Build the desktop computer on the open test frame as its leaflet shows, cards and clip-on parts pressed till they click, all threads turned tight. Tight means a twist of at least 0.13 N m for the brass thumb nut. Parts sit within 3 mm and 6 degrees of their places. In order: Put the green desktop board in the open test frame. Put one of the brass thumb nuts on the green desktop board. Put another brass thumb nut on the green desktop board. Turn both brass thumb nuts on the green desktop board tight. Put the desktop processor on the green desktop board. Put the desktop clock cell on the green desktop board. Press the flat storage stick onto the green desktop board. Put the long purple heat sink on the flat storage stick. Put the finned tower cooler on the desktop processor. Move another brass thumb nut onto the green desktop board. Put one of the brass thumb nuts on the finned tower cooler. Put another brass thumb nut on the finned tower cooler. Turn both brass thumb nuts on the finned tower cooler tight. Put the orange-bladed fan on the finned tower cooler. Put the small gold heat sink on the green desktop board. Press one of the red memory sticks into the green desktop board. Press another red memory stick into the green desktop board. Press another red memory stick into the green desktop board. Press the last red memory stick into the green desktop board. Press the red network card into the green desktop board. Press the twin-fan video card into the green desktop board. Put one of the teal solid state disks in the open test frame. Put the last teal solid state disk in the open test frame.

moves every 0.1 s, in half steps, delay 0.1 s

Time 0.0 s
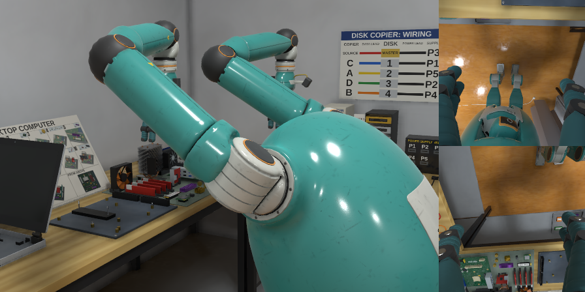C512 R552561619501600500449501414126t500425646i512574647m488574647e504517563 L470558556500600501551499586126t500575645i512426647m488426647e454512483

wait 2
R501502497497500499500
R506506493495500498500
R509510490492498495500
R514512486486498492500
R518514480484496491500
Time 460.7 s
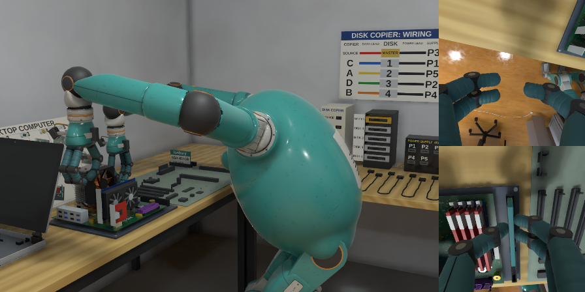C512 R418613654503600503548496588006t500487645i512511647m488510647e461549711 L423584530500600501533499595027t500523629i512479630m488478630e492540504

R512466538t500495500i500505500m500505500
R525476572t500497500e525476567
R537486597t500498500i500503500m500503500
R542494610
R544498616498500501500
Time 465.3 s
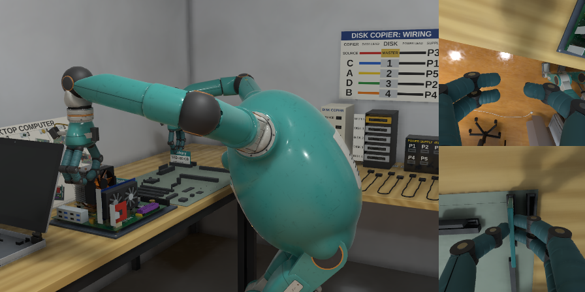C512 R456614775501600501549499587001t500490645i512509646m488508646e529545771 L423584530500600501533499595027t500523629i512479630m488478630e492540504

R502468499
R502462493
R510462469
R520468439
R527474413
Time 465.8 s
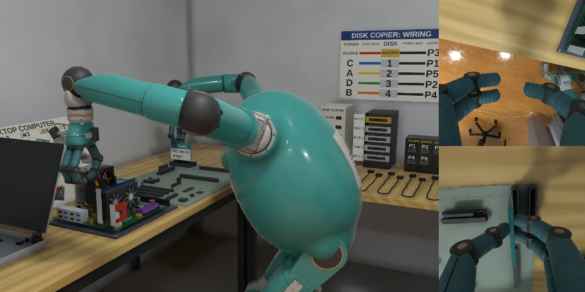C512 R458606771501600501549499587001t500490645i512509646m488508646e531543771 L423584530500600501533499595027t500523629i512479630m488478630e492540504

R531482396502500499500
R524486388
R513490386
R499494385e455492494
R491498386
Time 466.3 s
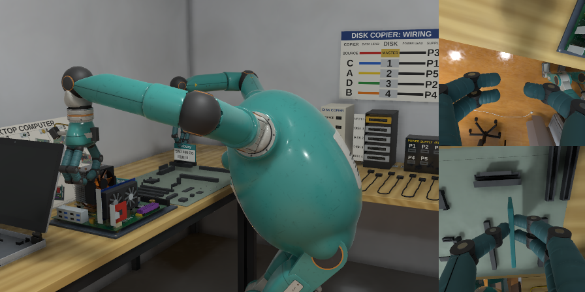C512 R463601739501600502549498587001t500490645i512509646m488508646e529541770 L423584530500600501533499595027t500523629i512479630m488478630e492540504

R483498387
R481502387499500498500
R479500386
R479498386500500500500e401492458
R478500384e403490451
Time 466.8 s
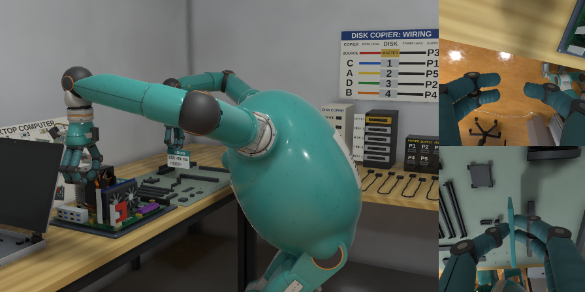C512 R458601711501600502549497587001t500490645i512509646m488508646e511541766 L423584531500600501533499595027t500523629i512479630m488478630e492540504

R479500386500500500500e403492442
R479500388e407494435
R479498386e409496423
R479500386e417494416
R479500386500498500500
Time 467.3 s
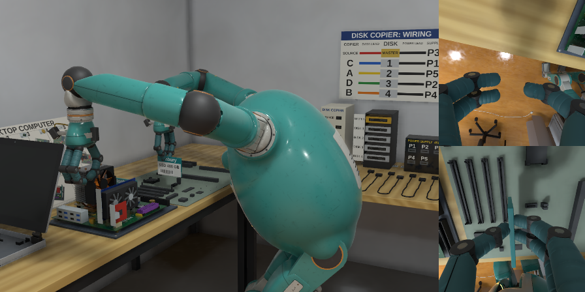C512 R452601680501600503549497587001t500490645i512509646m488508646e485539748 L423584530500600501533499595027t500523629i512479630m488478630e492540504

R479500386
R479500386
R479504388
R479506393500500500500
R483518415
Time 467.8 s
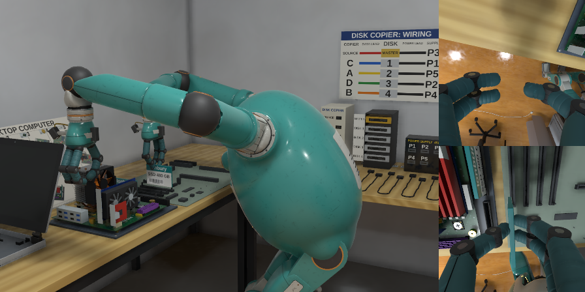C512 R446602647502600504548496588001t500490645i512509646m488508646e464539716 L423584530500600501533499595027t500523629i512479630m488478630e492540504

R489530442
R495524474e493504475
R499510492e500496494
Re501498502
hold
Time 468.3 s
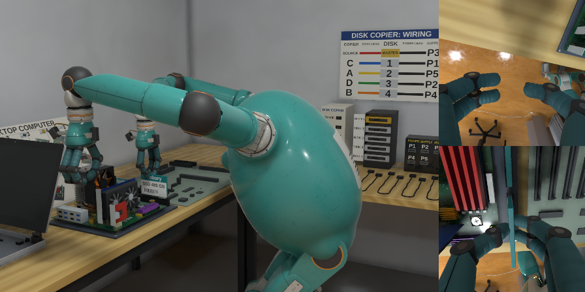C512 R445606639502600504548496588001t500490645i512509646m488508646e462540708 L423584530500600501533499595027t500523629i512479630m488478630e492540504

hold
hold
R498500501
R496500501497502499500
R496502501
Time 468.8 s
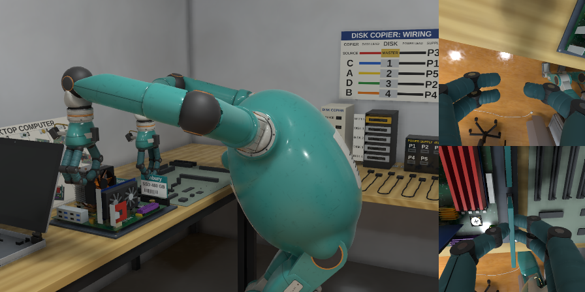C512 R444606639502600504548496588001t500490645i512509646m488508646e462541708 L423584530500600501533499595027t500523629i512479630m488478630e492540504

R498504501
R500506500
R500510500
R500512500
R500512500
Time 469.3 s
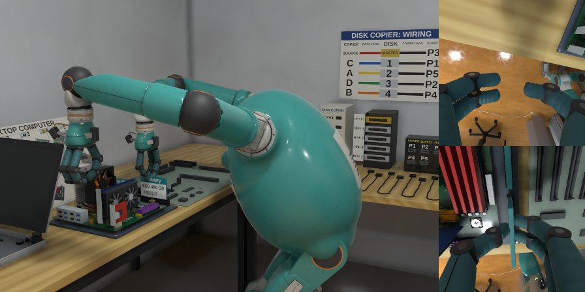C512 R444609639502600503549497587001t500490645i512509646m488508646e462542709 L423584530500600501533499595027t500523629i512479630m488478630e492540504

R500512500
R501514502
R498500501
hold
R500492500
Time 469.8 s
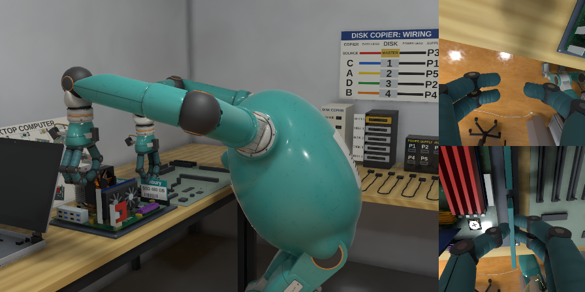C512 R444609639502600503549497587001t500490644i512509646m488509646e461543709 L423584530500600501533499595027t500523629i512479630m488478630e492540504

hold
hold
hold
R500488500
R500480500
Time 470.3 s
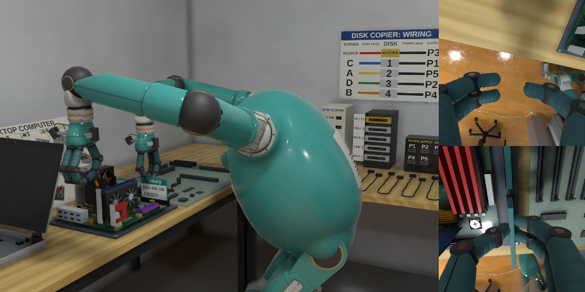C512 R444608639502600503549496587001t500491644i512509646m488509646e462542709 L423584530500600501533499595027t500523629i512479630m488478630e492540504

R500484500
hold
R500498500
hold
Ri500483492
hold
R499502498501498497500
R499504498
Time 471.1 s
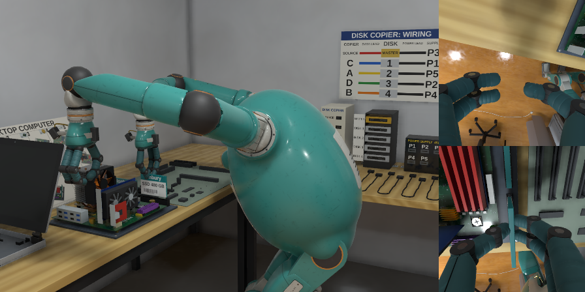C512 R444606639502600503549497587001t500491644i512509646m488509646e462541709 L423584530500600501533499595027t500523629i512479630m488478630e492540504

R500506500
R500508500
R500510500
R500510500
R500512500
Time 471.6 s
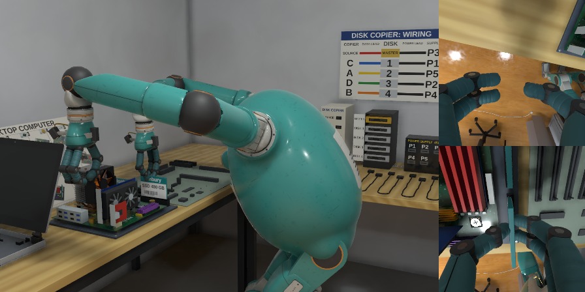C512 R444608639503600503548496588001t500491644i512509646m488509646e461543709 L423584530500600501533499595027t500523629i512479630m488478630e492540504

R500512500
R500500500
hold
hold
hold
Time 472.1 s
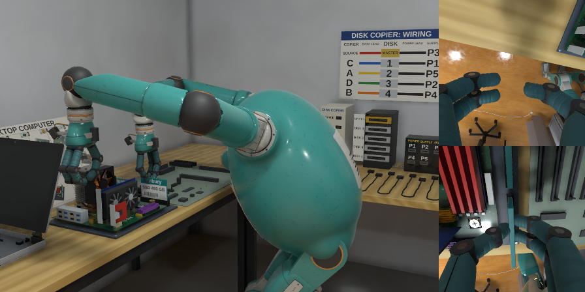C512 R444609639503600503548495588001t500490644i512509646m488509646e461543708 L423584530500600501533499595027t500523629i512479630m488478630e492540504

hold
hold
R500490500
R500482500
R500484500
hold
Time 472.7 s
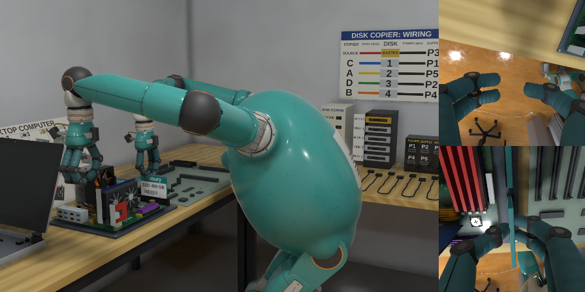C512 R444607639503600503548496588001t500490644i512509646m488509646e462542709 L423584530500600501533499595027t500523629i512479630m488478630e492540504

hold
hold
R500500500498500501500
R503502501498502501500
R504504500498502501500
R502504499
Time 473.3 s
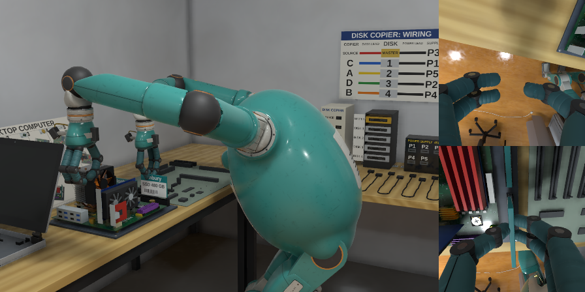C512 R444607639503600502549497587001t500490644i512509646m488509646e462542709 L423584530500600501533499595027t500523629i512479630m488478630e492540504

R500506500
R500508500
R500512500
R500512500
R502512499t500520490
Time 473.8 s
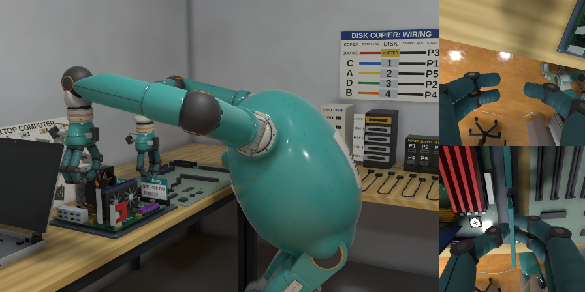C512 R444609639503600502549497587001t500490644i512509646m488509646e461543710 L423584530500600501533499595027t500523629i512479630m488478630e492540504

R499510498
R500510500
R500512500
R500512500
R500508500
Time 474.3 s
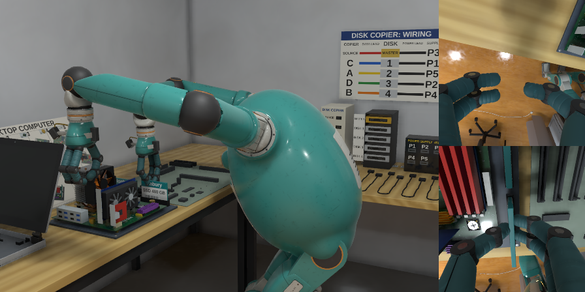C512 R445612639503600502549497587001t500490645i512509646m488509646e461545709 L423584530500600501533499595027t500523629i512479630m488478630e492540504

R500506500
R500506500
R500506500
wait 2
Rt500510495i500491496m500491496
Rt500501500i500499500m500499500
R500500500t500499500i500501500m500501500
Rt500498500i500503500m500503500
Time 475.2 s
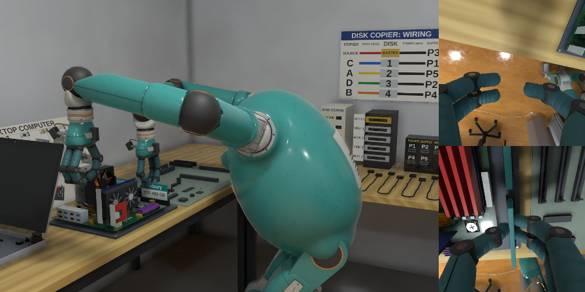C512 R445613639503600502549497587004t500489645i512510647m488510647e461545709 L423584530500600501533499595027t500523629i512479630m488478630e492540504

Rt500497500i500504500m500504500
Rt500492500i500508500m500509500
Rt500483500i500516500m500516500
Rt500477500i500522500m500522500
Rt500481500i500519500m500519500
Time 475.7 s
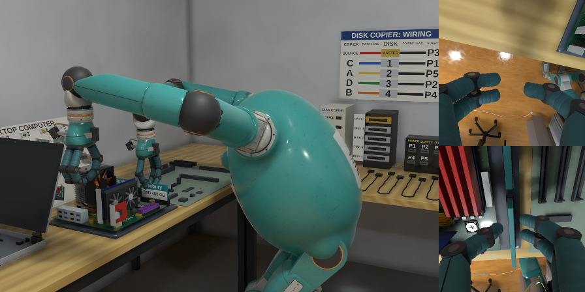C512 R445613639503600502549497587029t500476645i512522647m488522647e461546709 L423584530500600501533499595027t500523629i512479630m488478630e492540504

Ri500512500
hold
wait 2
Ri500501500
R500490500
R502472499
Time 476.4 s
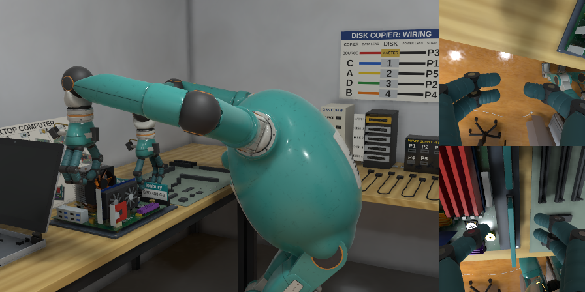C512 R445613639503600502549497587059t500461645i512537647m488538647e461546709 L423584530500600501533499595027t500523629i512479630m488478630e492540504

R512456510
R531448527
R550442543
R564440555
R573438562
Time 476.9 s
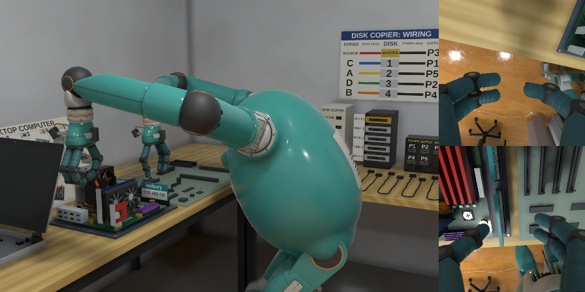C512 R451602644503600502549497587060t500461645i512538647m488538647e464539716 L423584530500600501533499595027t500523629i512479630m488478630e492540504

R575440564500500500500e550454569
R572444561
R560454550502500499500
R541470534
R518486514
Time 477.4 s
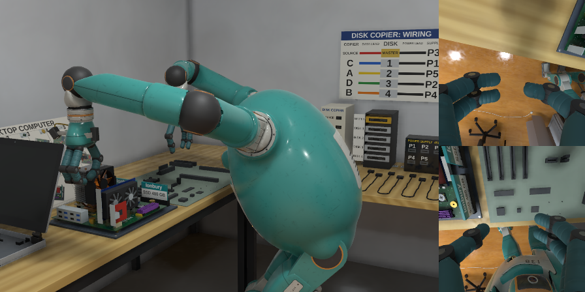C512 R470586661501600501549498587060t500461645i512538647m488538647e478528734 L424584530500600501533499595027t500523629i512479630m488478630e492540504

hold
hold
hold
hold
hold
